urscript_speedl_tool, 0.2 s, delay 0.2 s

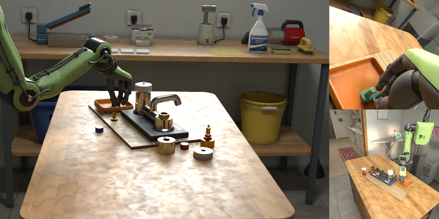R -138 506 1779, 4 100 2, 59 -4 80, 12, tips 16 34 125, 25 61 125, 6 62 126, -10 42 58. Base. Camera 547, 1 28 96, 100 -4 0

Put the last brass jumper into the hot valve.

speedl(in_tool([-0.007, -0.002, -0.049, 0.00, 0.00, 0.00]), a=5)
rq_move(198)
set_thumb([0.000, 0.000, 0.000])
set_index([0.000, 0.000, 0.000])
set_middle([0.000, 0.000, 0.000])
set_ring([0.000, 0.000, 0.012])
set_base([0.000, 0.000, 0.00])
